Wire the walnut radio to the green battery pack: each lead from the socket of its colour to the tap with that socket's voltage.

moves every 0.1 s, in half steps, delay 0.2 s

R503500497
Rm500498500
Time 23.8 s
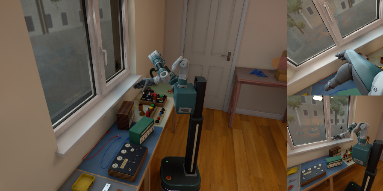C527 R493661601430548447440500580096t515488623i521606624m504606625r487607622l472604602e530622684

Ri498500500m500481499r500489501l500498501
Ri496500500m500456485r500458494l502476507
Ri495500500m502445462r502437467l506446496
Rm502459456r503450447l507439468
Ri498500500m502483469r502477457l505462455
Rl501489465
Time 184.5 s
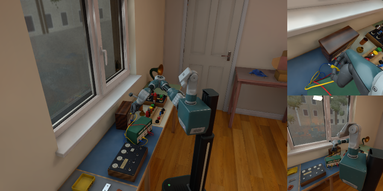C527 R479726615465587465478529593000t518534606i519553609m506545563r490543556l478542551e549683678

R542538613492530505500e636584512
R536536607494520503500e622576497
R531534598496514502500e605562487
R523526572500508502500
R514516545500506502500
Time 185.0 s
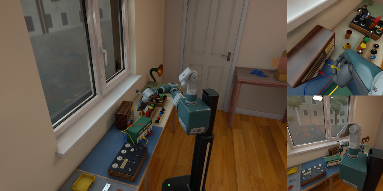C527 R489736644453582468504538592000t518534606i519553609m506545563r490543556l478542551e581703680

R506508520t500516491
R503502506
hold
hold
hold
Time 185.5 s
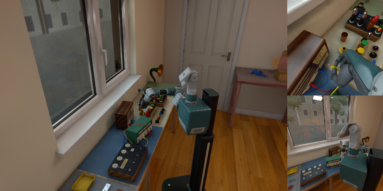C527 R491739653451581469507539592000t518534606i519553609m506545563r490543556l478542551e588705679

hold
hold
hold
hold
R491508507500500496500
R481518518499502492500
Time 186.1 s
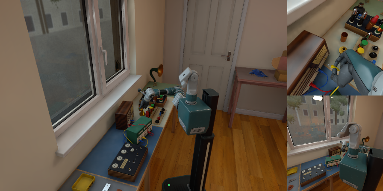C527 R491739653451581470507539592000t518534607i519553609m506545563r490543556l478542551e587705679

R474538524497502488500
R472554525497502486500e466488505
R480568520496502482500
R487574513496500480500i505480483
R491576509496500478500
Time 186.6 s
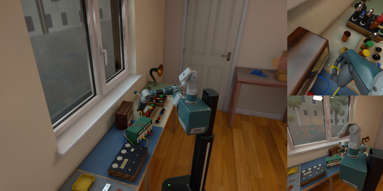C527 R485750659460586468513540591000t518534607i519553609m506545563r490543556l478542551e580701681

R491568509496500482500e448458505
R489544507497500488500e456464502
R486520503499500494500e468476501
R484504503500500498500e480490500
R486500501
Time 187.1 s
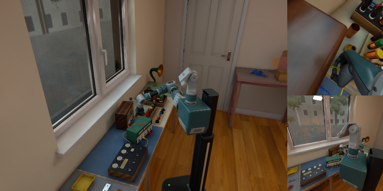C527 R482765661472589465518540590000t518534607i519553609m506545563r490543556l478542551e569693682

R488498501
R490498501
hold
hold
hold
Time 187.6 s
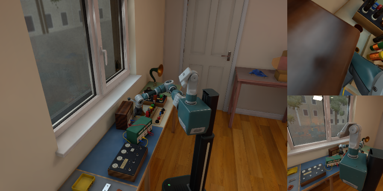C527 R479765662472589465518541590000t517534607i519553609m506545563r490543556l478542551e565692681

hold
R490496499
R480496500
R476496498
R476494498
R482496498
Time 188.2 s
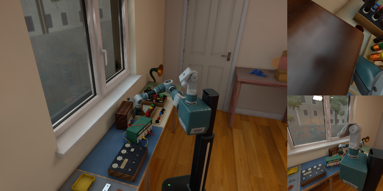C527 R478765662472590465519540590000t516534606i519553609m506545563r490543556l478542551e563691681

R486494497
hold
hold
hold
hold
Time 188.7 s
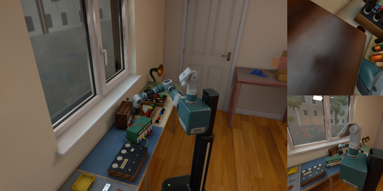C527 R476766662472590465519540590000t516535606i519553609m506545563r490543556l478542551e562691681

Rt502515492i505480482
R495496494
R502496498
R504498500
R506498499
R506498499
